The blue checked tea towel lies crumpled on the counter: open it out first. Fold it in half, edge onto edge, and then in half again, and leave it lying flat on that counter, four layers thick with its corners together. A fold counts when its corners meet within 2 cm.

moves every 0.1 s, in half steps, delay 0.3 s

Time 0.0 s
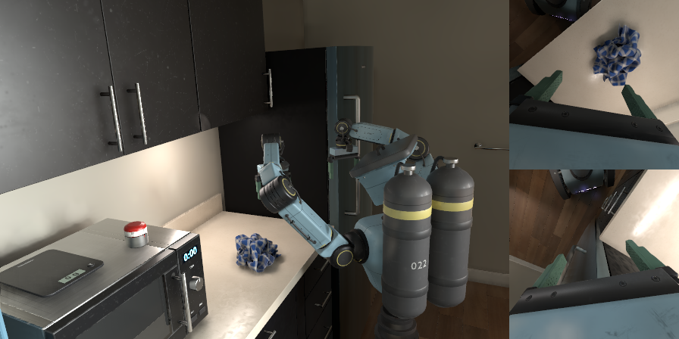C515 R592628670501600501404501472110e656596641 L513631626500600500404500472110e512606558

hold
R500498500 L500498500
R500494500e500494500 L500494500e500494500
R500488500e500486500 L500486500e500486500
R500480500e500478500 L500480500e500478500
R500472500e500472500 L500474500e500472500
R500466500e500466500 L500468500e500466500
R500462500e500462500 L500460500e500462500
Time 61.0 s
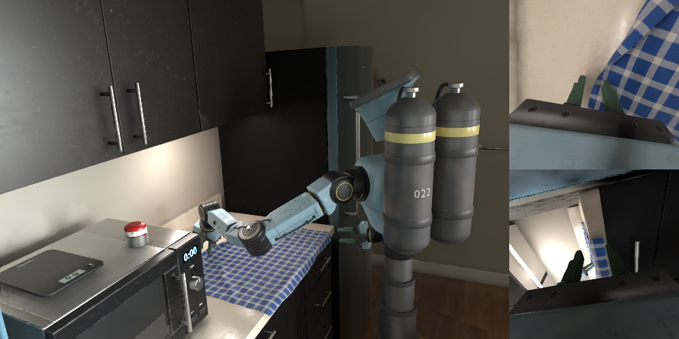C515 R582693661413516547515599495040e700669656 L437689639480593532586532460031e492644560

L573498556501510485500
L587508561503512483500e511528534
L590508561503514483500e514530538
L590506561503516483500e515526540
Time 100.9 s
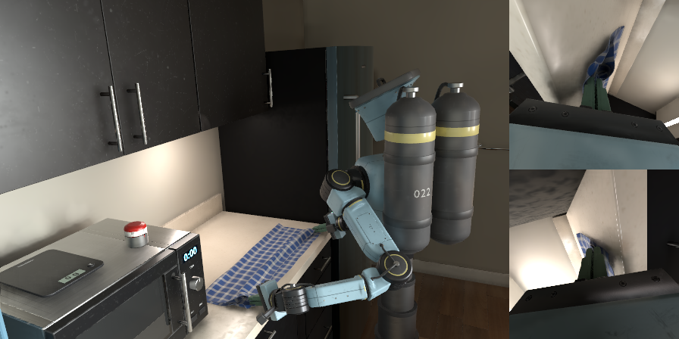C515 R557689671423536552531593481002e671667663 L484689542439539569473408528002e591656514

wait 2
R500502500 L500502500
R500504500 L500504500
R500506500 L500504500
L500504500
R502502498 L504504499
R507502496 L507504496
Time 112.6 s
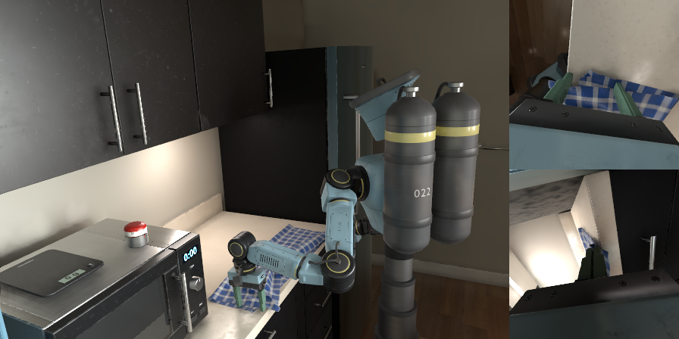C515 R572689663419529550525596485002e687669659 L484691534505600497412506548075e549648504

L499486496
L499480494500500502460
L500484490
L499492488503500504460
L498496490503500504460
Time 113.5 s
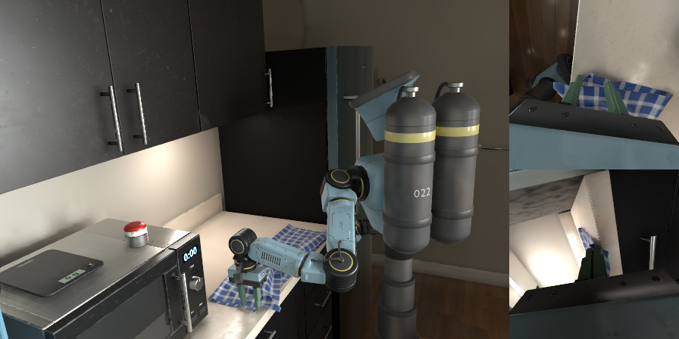C515 R572689663419529550525596485002e687669659 L484688531503600498412504548034e550646503

L500502500
hold
hold
L500506500502500502500
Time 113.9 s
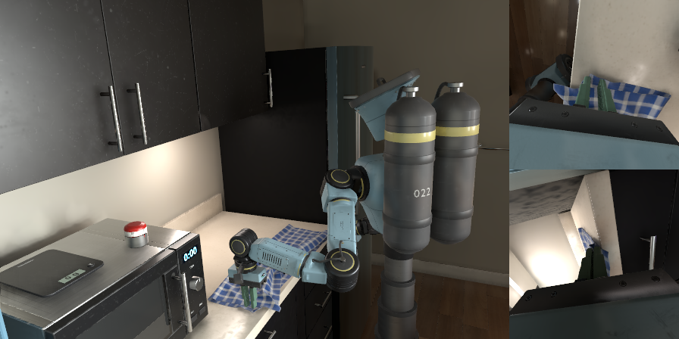C515 R571689663419529550525596485002e687669659 L484688531502600498412503548014e551646503

L500512502505500505500
L500514502
L500512502
L500512500
hold
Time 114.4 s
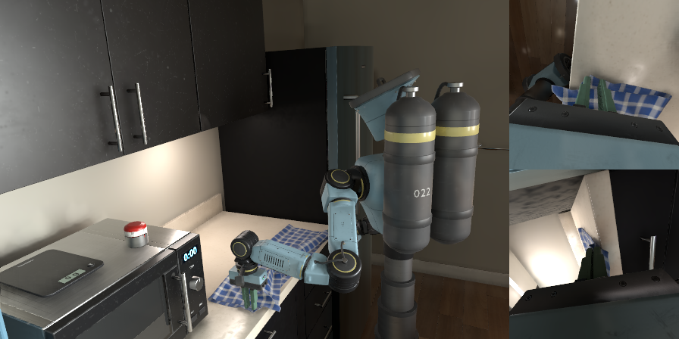C515 R572689663419529550525596485002e687669659 L484689531500600500412500548014e552647503

L500504498
hold
hold
hold
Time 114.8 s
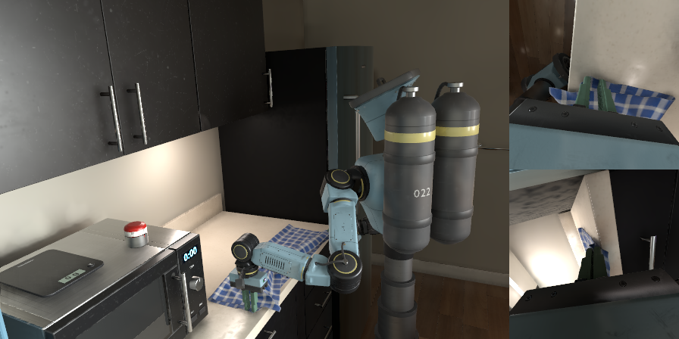C515 R572689663419529550525596485002e687669659 L484691531500600500412500548014e553648504

L500502500
L500508500
L500512500
L500512500
L500512500
hold
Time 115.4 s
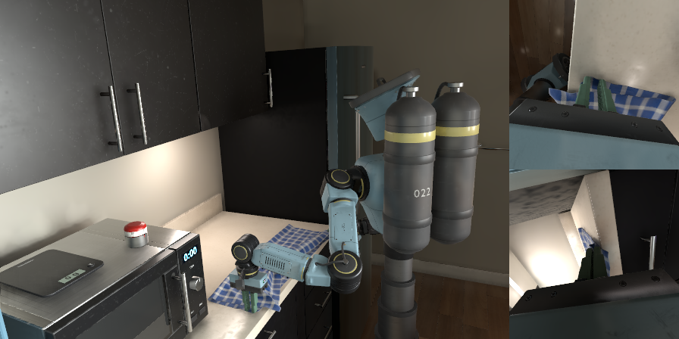C515 R572689663419529550525596485002e687669659 L484692531500600500412500548014e553648504

hold
L502510500
L504510499500500500505
L506508499500500498500
L508508498500500498511
L508510498500500498500
L509510496500500498508
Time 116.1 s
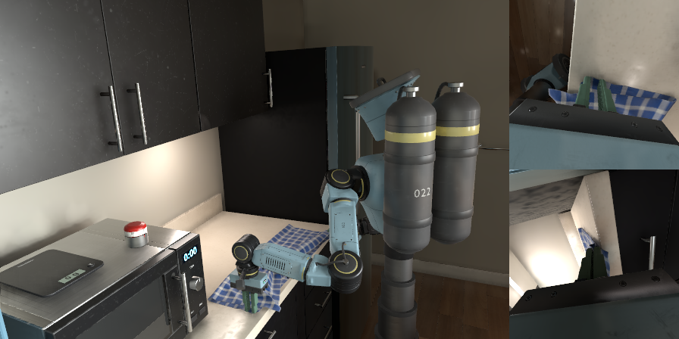C515 R572689663419529550525596485002e687669659 L484692531499600500412499548015e554648504

L509508496499500496500
L507510496499500496508
L508510498
L506508499
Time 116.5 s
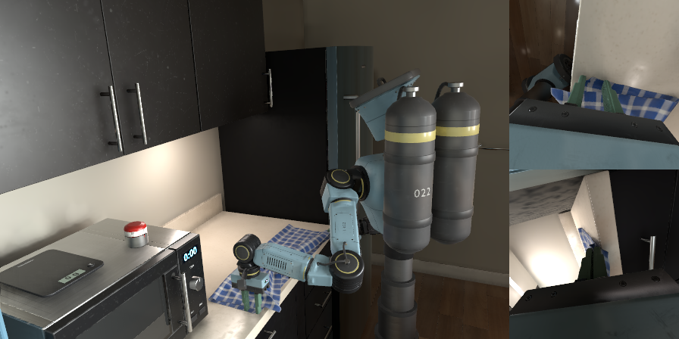C515 R572689663419529550525596485002e687669659 L486692530500600499412500548032e555648504

hold
L504510499
hold
hold
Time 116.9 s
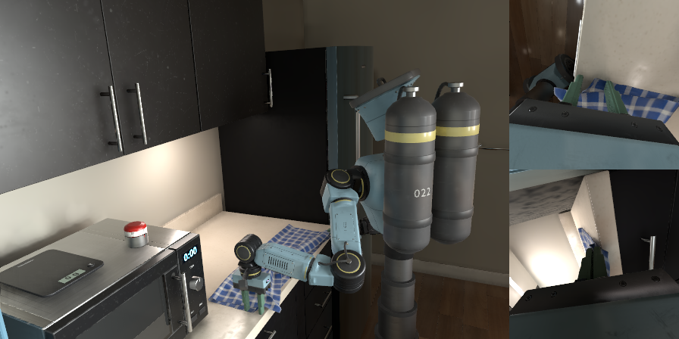C515 R572689663419529550525596485002e687669659 L487692530501600499412501548040e555648503

L502508500500500498503
L500508500500500498511
L498508502
L495508505499500496507
L493508506
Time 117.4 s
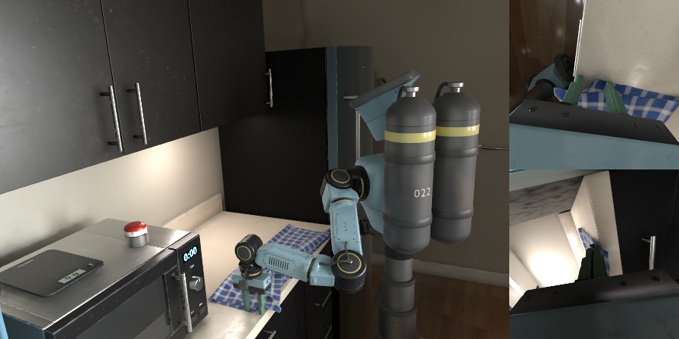C515 R572689663419529550525596485002e687669659 L487692530500600500412500548046e556648503

L493506504500500498504
L495502503
L495498503
L495492503
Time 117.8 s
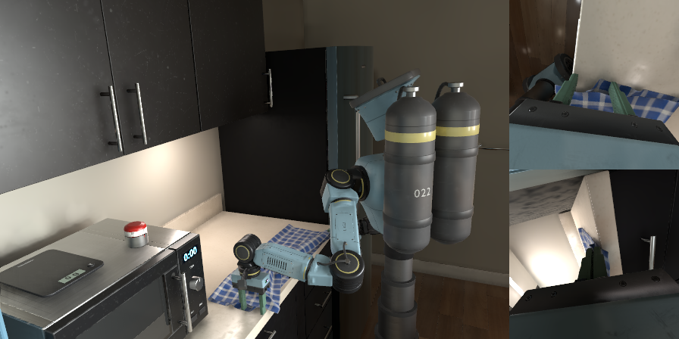C515 R572689663419529550525596485002e687669659 L486692531501600500412501548061e554648504

L496486501
L500486500
L500490500
L500496500
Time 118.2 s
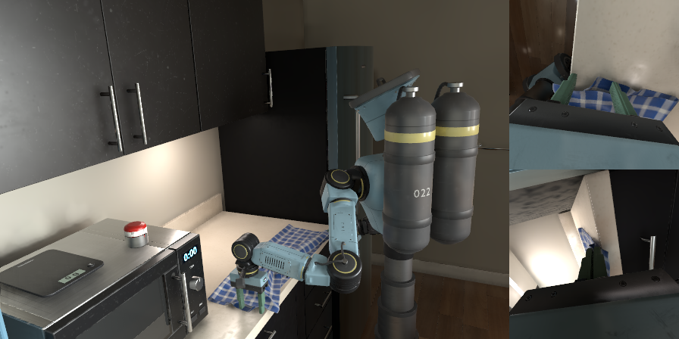C515 R571689663419529550525596485002e687669659 L485691531501600500412501548062e553648504

hold
hold
L501506506
L501512512500500500497
L497512515
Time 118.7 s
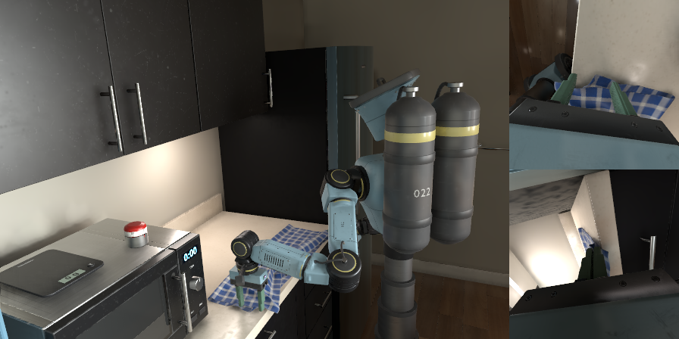C515 R572689663419529550525596485002e687669659 L485689531501600499412501548062e552647503

L492506512500500500494
L489500508
L489496504500500500491
L488494501
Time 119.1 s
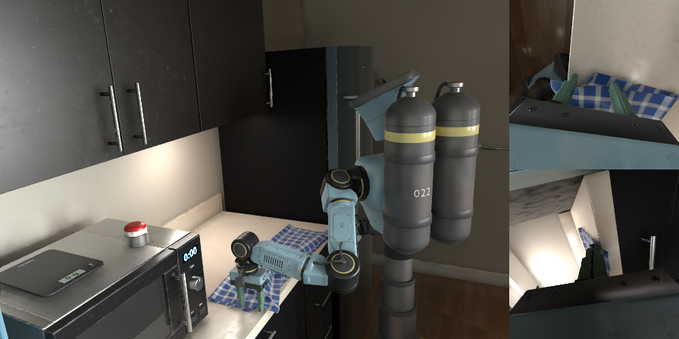C515 R572689663419529550525596485002e687669659 L485691533501600499412501548059e552648504

L487494499500500500490
L485498499
L485502497500500502490
L485506495
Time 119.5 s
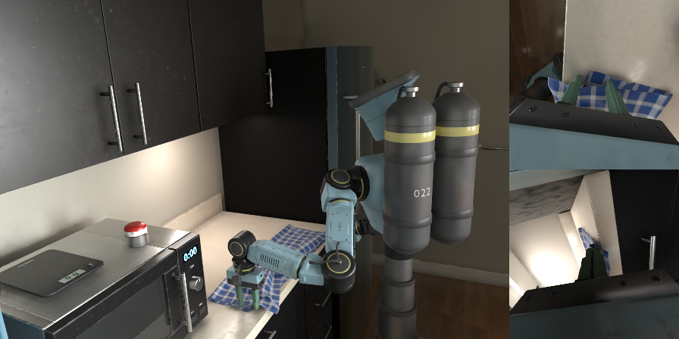C515 R572689663419529550525596485002e687669659 L482690534501600499412502548037e549648504

L484508493500500500493
L487508495
L491504494500500500497
L495502495
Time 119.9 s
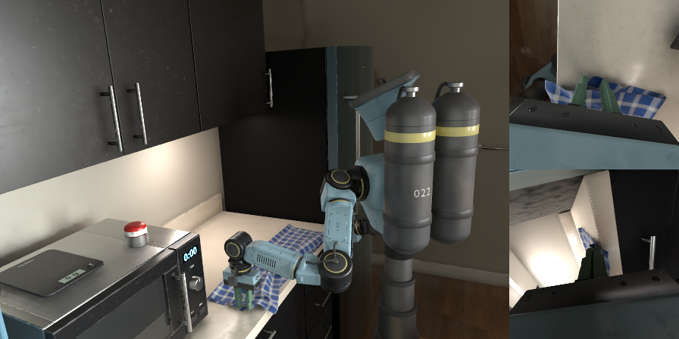C515 R572689663419529550525596485002e687669659 L479691533501600500412501548017e547648505

L497502495
hold
hold
hold
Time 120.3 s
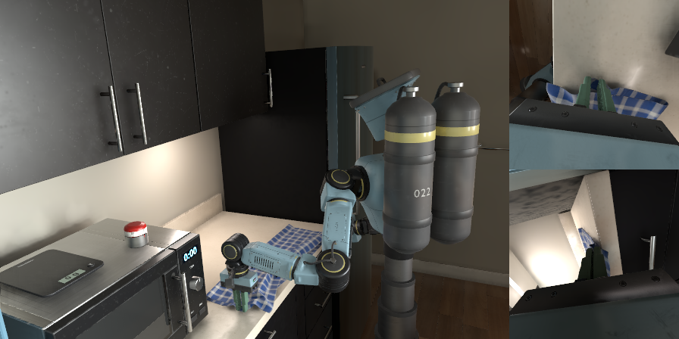C515 R572689663419529550525596485002e687669659 L477692532501600500412501548013e545647505

hold
L500496500
L500490498500500500504
L500482498
L504478499500500500506
L506476499
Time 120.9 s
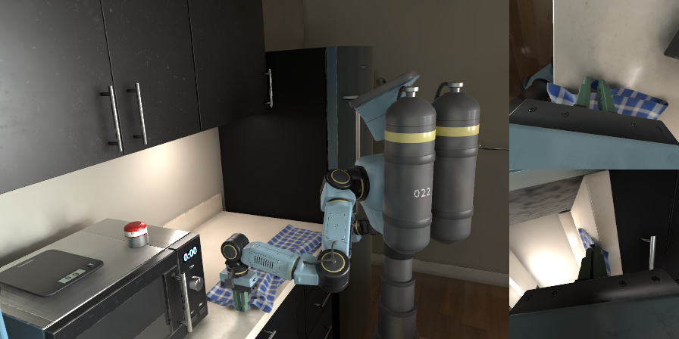C515 R572689663419529550525596485002e687669659 L477691532501600500412501548015e545647505

L508478498500500500506
L506482501
L507488503
hold
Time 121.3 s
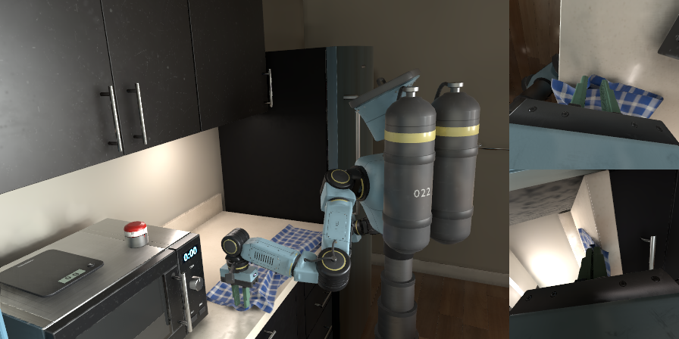C515 R572689663419529550525596485002e687669659 L478686532501600500412501548029e545646504

hold
hold
L495502503500488500494
L487502507500476498486
L484504510500470498500
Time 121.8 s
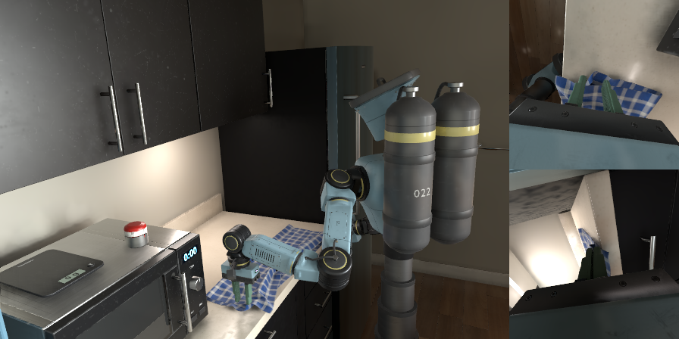C515 R572689663419529550525596485002e687669659 L479684532501600500412501548029e546645503

L483508508498468498500
L485514507498470498500
L487518507500474498500
L491520506500484498500
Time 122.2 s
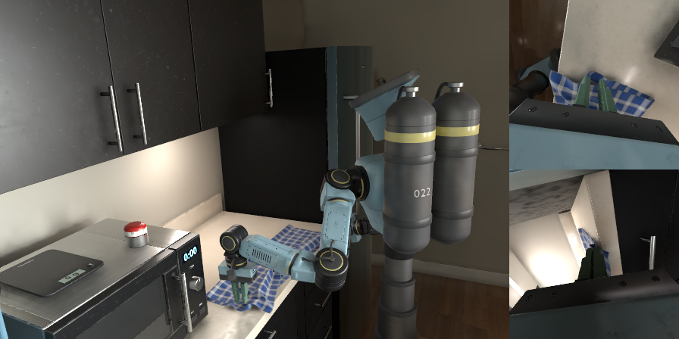C515 R571689663419529550525596485002e687669659 L477685533502600500406502534015e543646505

L496520501500492500500
L500518500500496500500
L502514500
L500508500
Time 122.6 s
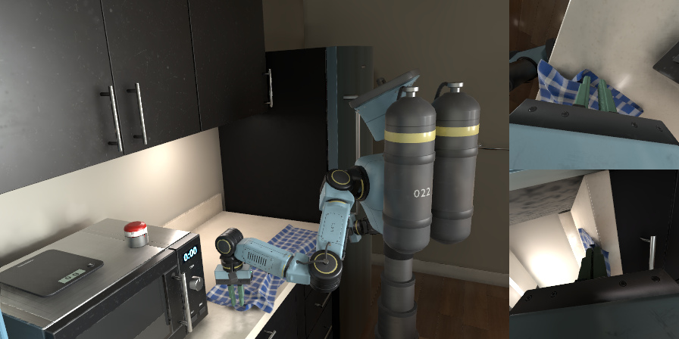C515 R571689663419529550525596485002e687669659 L474688535504600500401504516015e540649508

hold
hold
hold
L500502500
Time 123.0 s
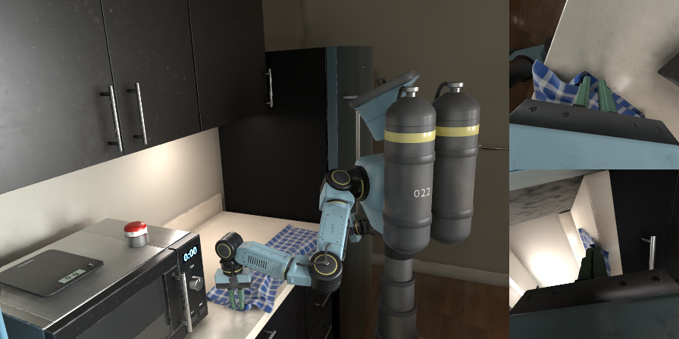C515 R571689663419529550525596485002e687669659 L474691534504600500401504514015e540650508

L500504500
L500508500
L500508500
L500508500500500500497
hold
L506508499500500498508
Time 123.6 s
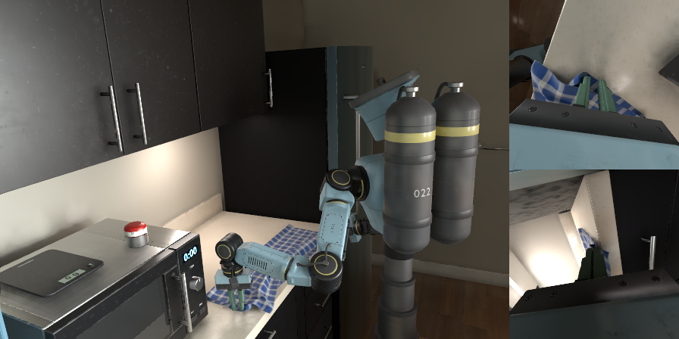C515 R572689663419529550525596485002e687669659 L474692534504600500401504515015e541650508

L512506498
L517506494500500498519
L519506494
L521506494500500498512
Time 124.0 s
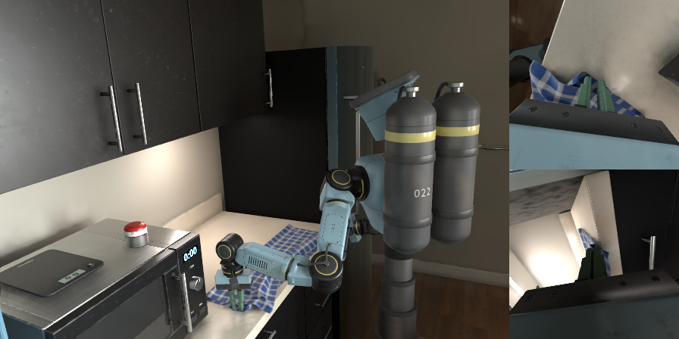C515 R572689663419529550525596485002e687669659 L474692535503600500401503515013e541650508

L525504491
L525506491500500498511
L525504491
L521506492500500498507
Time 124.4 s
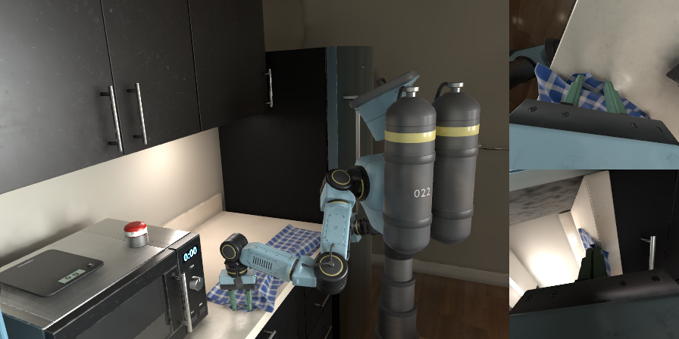C515 R572689663419529550525596485002e687669659 L478692534503600500401503515044e544650507

L517504492
L511504496
L505502497
L504500499
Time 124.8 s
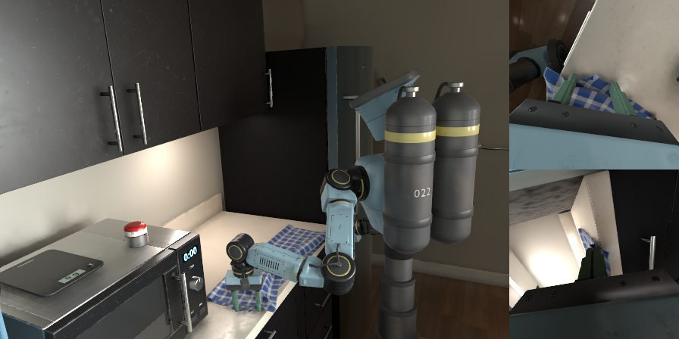C515 R572689663419529550525596485002e687669659 L482692532503600500401503515062e549650506

hold
hold
hold
L500496498500502498497
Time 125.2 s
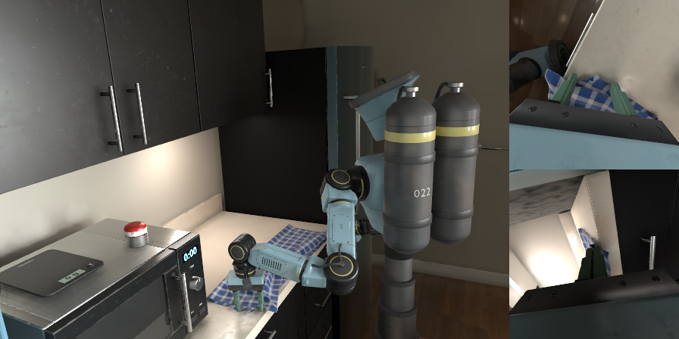C515 R572689663419529550525596485002e687669659 L483692532503600500401503515062e551650506

L499488496500504500490
L499476494500510502500
L498466492501516504500
L500460492501522504479
L505458495500526502478
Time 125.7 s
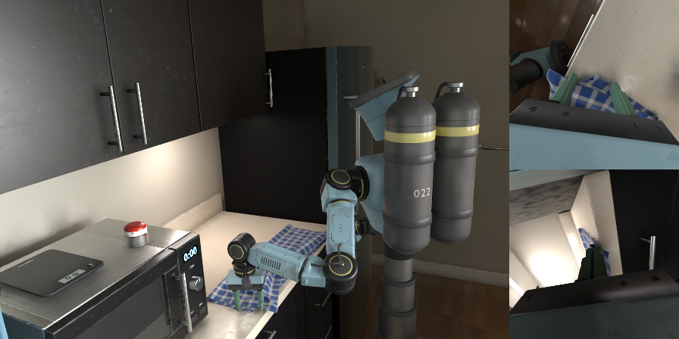C515 R571689663419529550525596485002e687669659 L483691531504600500401504516062e550650505

L509466494500522502500
L509476494500514502500
L505488497500508500500
hold
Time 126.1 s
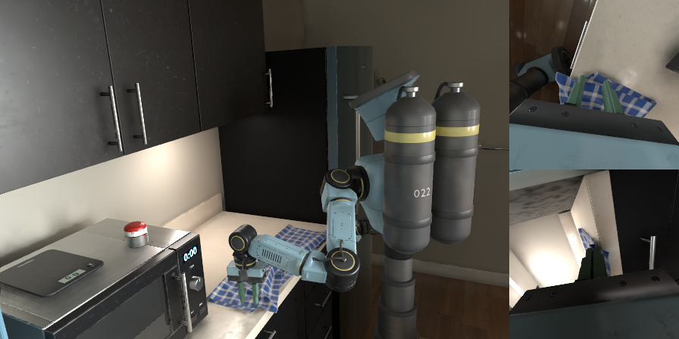C515 R571689663419529550525596485002e687669659 L484683530501600499405501531030e551645503

L500500500
hold
hold
L500500500502500500500
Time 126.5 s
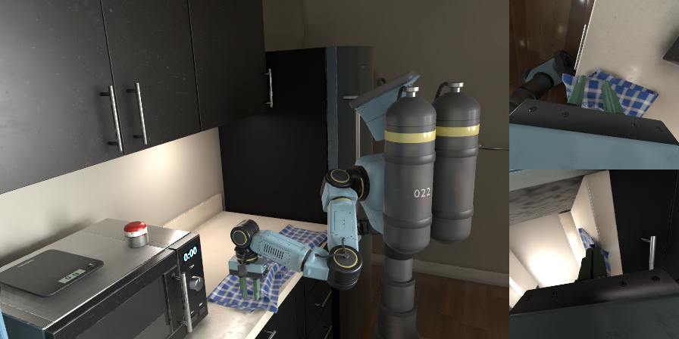C515 R572689663419529550525596485002e687669659 L485679529501600499408501538030e552643501

L504504499508504498500
L509508496516510497500e515516505
L515510495522514497500e522522508
L520512496528518498500e528524508
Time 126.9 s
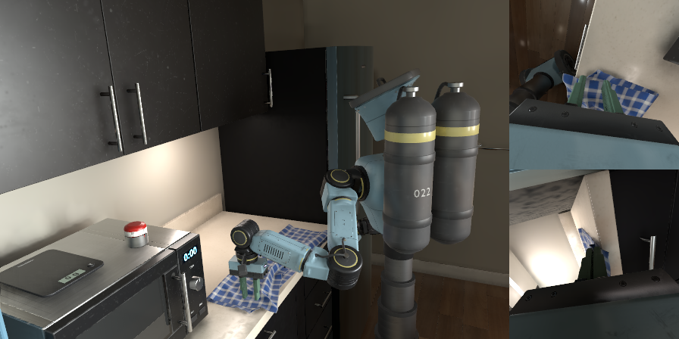C515 R572689663419529550525596485002e687669659 L485679529501600499408501538030e552643501

L522514495535522501500e535524511
L525516495544526505500e540528514
L529514494548526512500e545530517
L530512496551526520500e548534523
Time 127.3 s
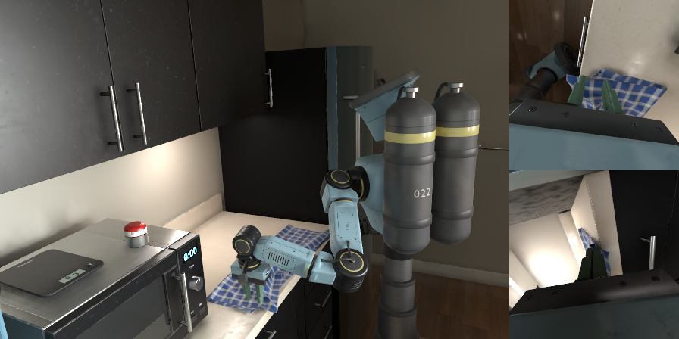C515 R571689663419529550525596485002e687670659 L488681528503599515412496547030e556647503

L530508496551524528500e549534527
L529508492551520536500
L530506488548516543500
L530502486542512546500
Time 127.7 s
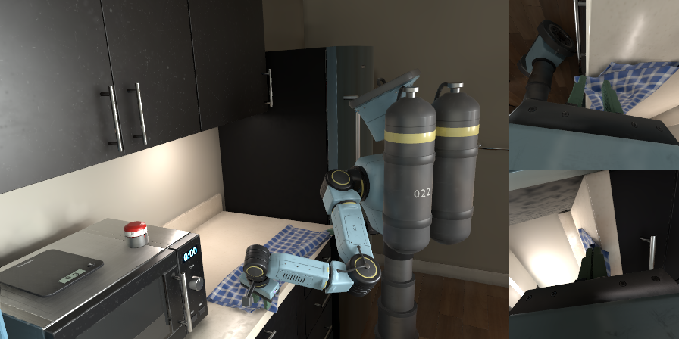C515 R572689663419529550525596485002e687669659 L494684527501588548424470558030e566654507

L528500486535506548500e545524529
L527500484530500547500e543520528
L525500482524496544500e536516527
L521502483518494537500e528514525
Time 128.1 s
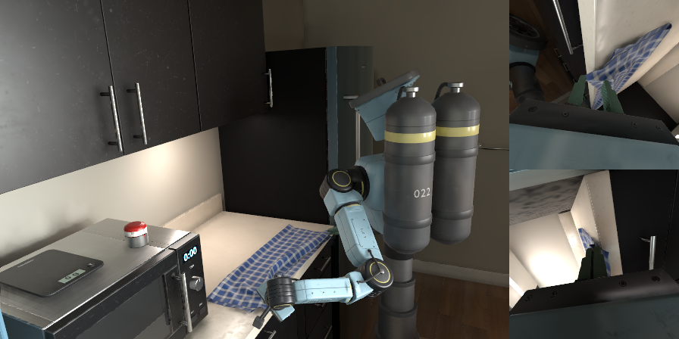C515 R572689663419529550525596485002e687669659 L500685525487567573443435550030e576661513

L518502488512496528500e520510518
L512500491506496521500
L507500494
hold
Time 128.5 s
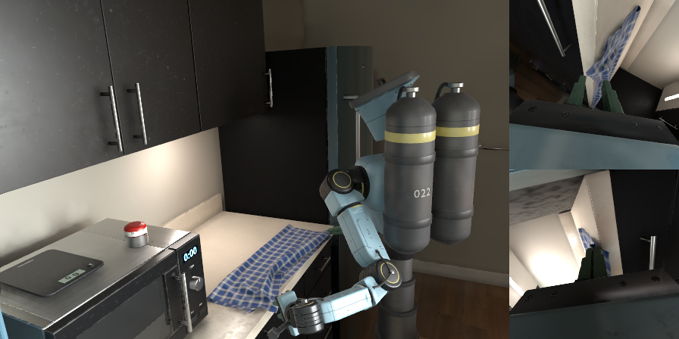C515 R572689663419529550525596485002e687669659 L506685521466541585473409532030e584664519

L500500500500500500500
hold
hold
L500508502500502500500
L499518504
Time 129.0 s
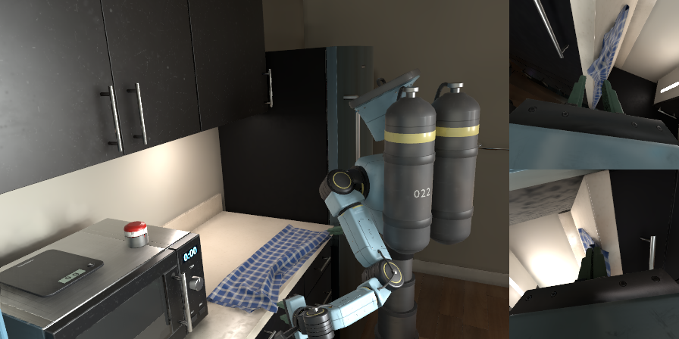C515 R571689663419529550525596485002e687670659 L508685519461535585481406529030e586665521

L494526511
L492528520
L488524529
L483518536
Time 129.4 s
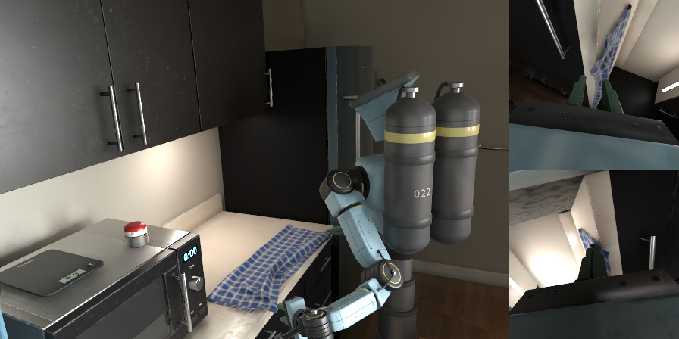C515 R571689663419529550525596485002e687670659 L508688520461534586481406529030e586666521

L482510541
L482502539500500500494
L487498527
L494498518
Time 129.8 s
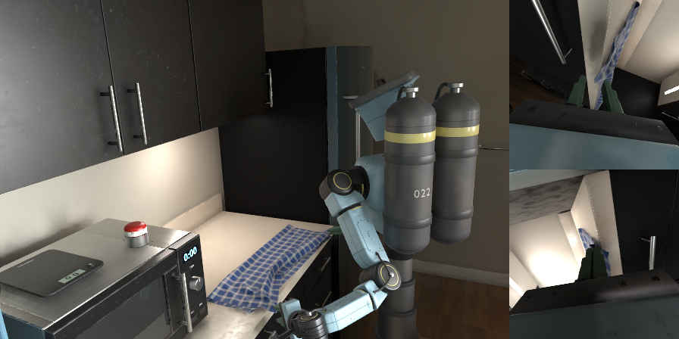C515 R572689663419529550525596485002e687670659 L504692527462534586481406529030e585669524

L498500509
L498500502
hold
L500500498500500500476
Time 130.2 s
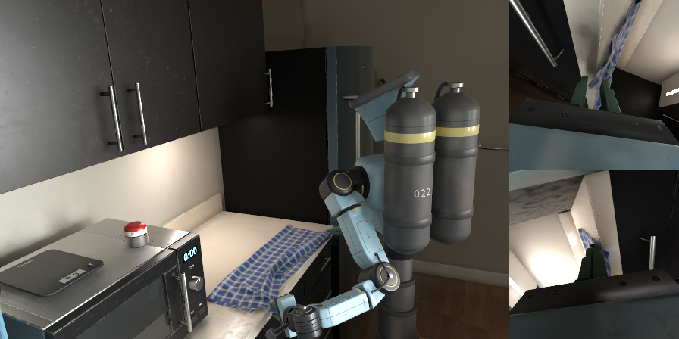C515 R571689663419529550525596485002e687670659 L502692532462534586481406529024e585670526

hold
L500500500
hold
hold
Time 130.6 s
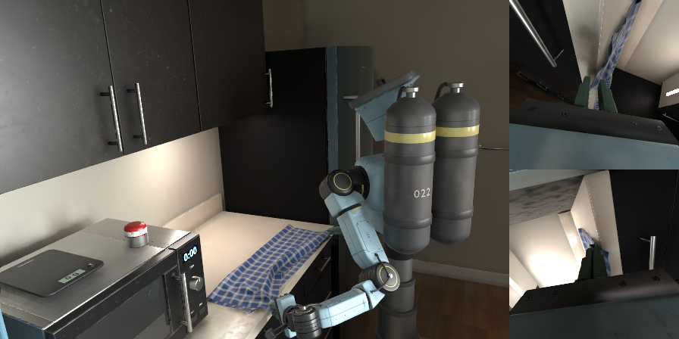C515 R572689663419529550525596485002e687670659 L502692532462534586481406529009e585670527

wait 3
R498492500 L500492498
R498482500 L495478497500498500500
R493468504501502504500 L487460495504496501500e495498497
R488456509504504507500 L479446496507496503500e487500495
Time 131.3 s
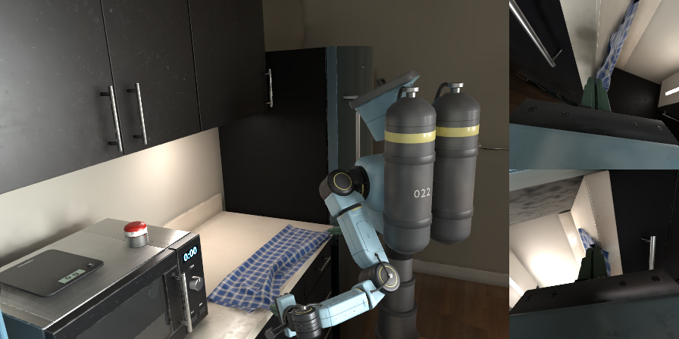C515 R572689663419529550525596485002e687670659 L502692532462534586482406529002e585670527

R478444513506504511500 L465432499509494506500
R473436516508504511500 L454420504512492510500
R466432522508506511500 L445416510514490509500
R458430525507508513500e450488515 L436418518515488511500
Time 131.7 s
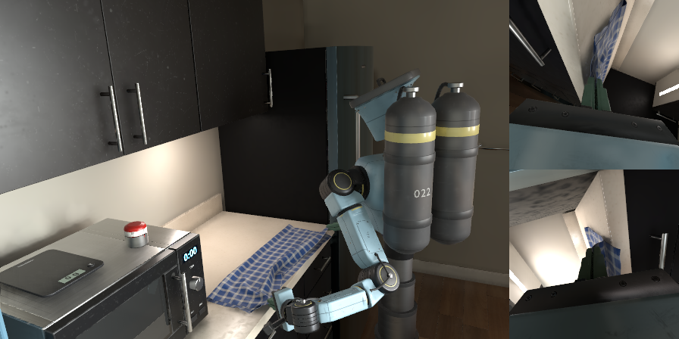C515 R570683664419527552522596486002e685669661 L499684531459532586482405526002e584670525

R453432528509510514500 L429420523515488513500
R449432529511510514500 L426422528515488513500e450514504
R449436529511510512500 L425426532515490511500e444514508
R449440529509508512500 L425430534515490511500
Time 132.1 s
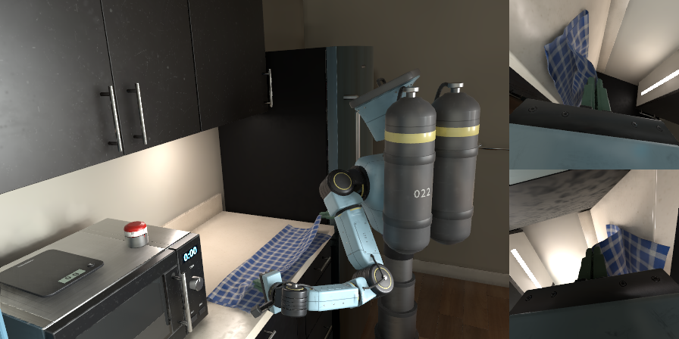C515 R563669668419516556513599490002e677667663 L488666534452521585487402516002e578670523

R449446529509508512500 L424434537515490513500
R450454527508506511500 L426442536513490514500
R458460523508504509500 L437452532511492512500
R467470519506504507500 L448460525510494508500
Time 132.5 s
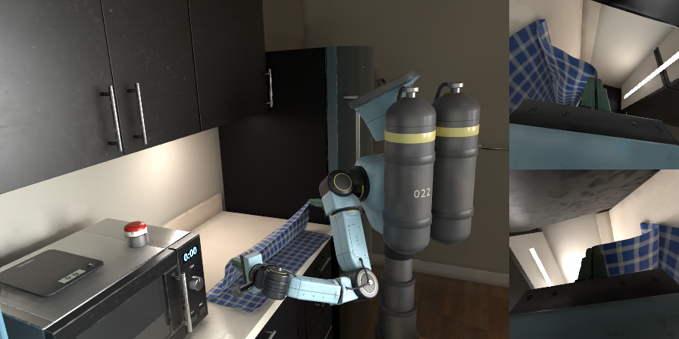C515 R551654675422504563503600497002e664664664 L472650540444507583495400505002e566672524

R480480512506504507500 L465472518507494505500
R487488507 L480482510505494503500
R495494503502500502500 L493492504
L498498500
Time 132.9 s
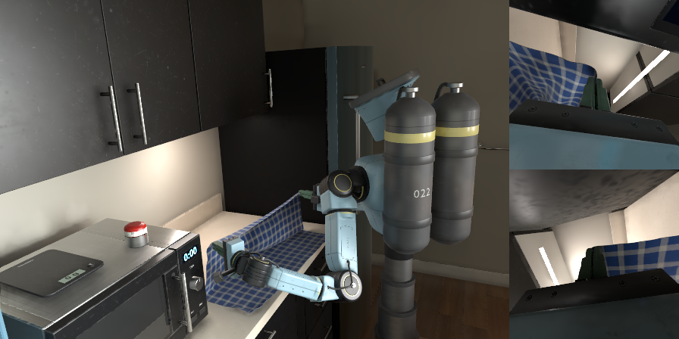C515 R542646680425496566497600503002e654662664 L458639547440495580503400496002e555673526

hold
hold
L500500500
hold
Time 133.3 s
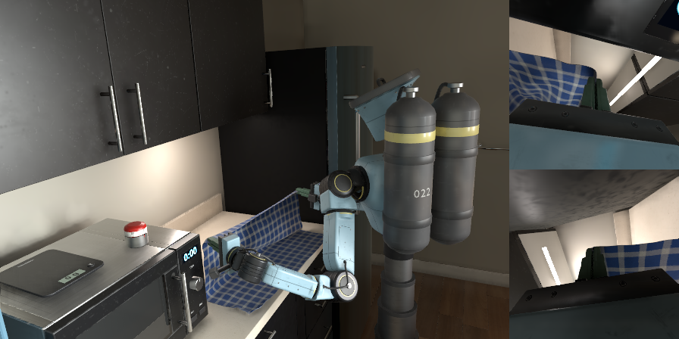C515 R540644681425493566495600505002e652661663 L455637548438493578505400494002e553674527

hold
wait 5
R488492509500502500500 L489496504502492500500
R475484516500504500500 L480494510502484498500
R466486522500504500500 L470504514499478496500e501512516
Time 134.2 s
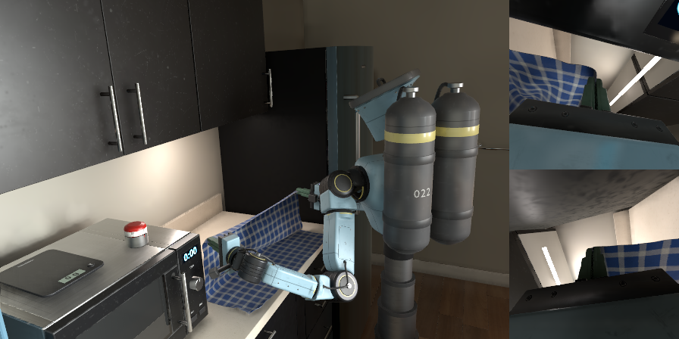C515 R540644681425493566495600505002e652661663 L455637548438493578504400494002e553674527

R462494522500504500500 L468516515497478496500
R467512519498504500500e468488492 L474534512497480496500
R476532511498504498500 L483550508495484495500
R493552504497504495500 L494564501492492491500
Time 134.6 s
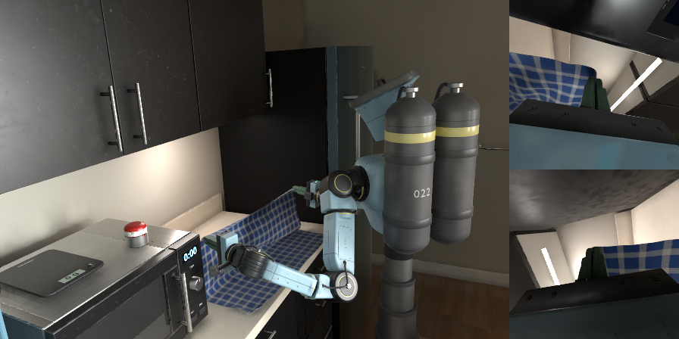C515 R536642684427493568495600505002e648659663 L451636550431494572503400494002e553675528

R507562496494502493500 L507572496492498489500
R528568486492496491500 L524576487489504488500
R546568476490492490500 L537574480489512486500
R561568469490492490500e567526506 L550574473484516483500
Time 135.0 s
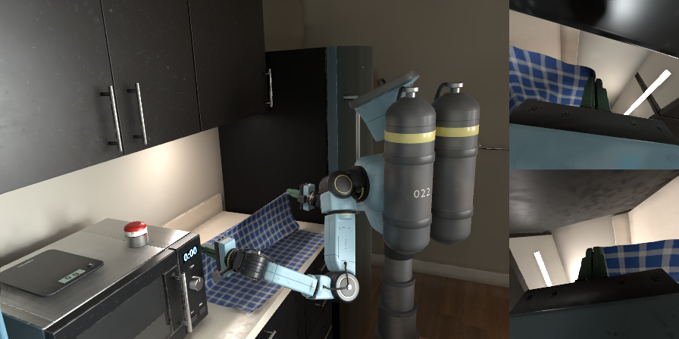C515 R530646686428495570496600504002e643659660 L447644552423498564501400498002e556678532

R566568464489492488500 L558572467482518481500
R570568463487488486500 L564568466479518480500e535478470
R572564462489486486500 L564564466479518480500e531476471
R574562462489488486500 L566560466477518480500e530472467
